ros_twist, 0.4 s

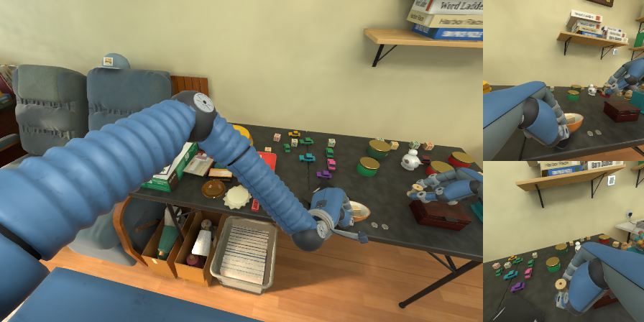R 718 -502 189, 29 58 -76, 89 -45 0, 11, tips 27 49 197, 29 99 200, 11 73 101, -19 69 90. L 617 -276 108, 25 -62 -74, -96 -8 -25, 0, tips 27 -64 197, 31 -88 200, 11 -72 101, -19 -69 90. Camera 104 12 764, 74 17 -66, 21 -98 -1

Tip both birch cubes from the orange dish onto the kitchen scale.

right_twist: {linear: {x: 0.000, y: 0.000, z: 0.000}, angular: {x: 0.00, y: 0.00, z: 0.00}}
right_gripper: {position: 0.000}
right_thumb: {thumb_x: 0.000, thumb_y: 0.000, thumb_z: 0.000}
right_index: {index_x: 0.000, index_y: 0.000, index_z: 0.000}
right_middle: {middle_x: 0.000, middle_y: 0.000, middle_z: 0.000}
right_ring: {ring_x: 0.000, ring_y: 0.000, ring_z: 0.000}
left_twist: {linear: {x: 0.000, y: 0.000, z: 0.000}, angular: {x: 0.00, y: 0.00, z: 0.00}}
left_gripper: {position: 0.000}
left_thumb: {thumb_x: 0.000, thumb_y: 0.000, thumb_z: 0.000}
left_index: {index_x: 0.000, index_y: 0.000, index_z: 0.000}
left_middle: {middle_x: 0.000, middle_y: 0.000, middle_z: 0.000}
left_ring: {ring_x: 0.000, ring_y: 0.000, ring_z: 0.000}
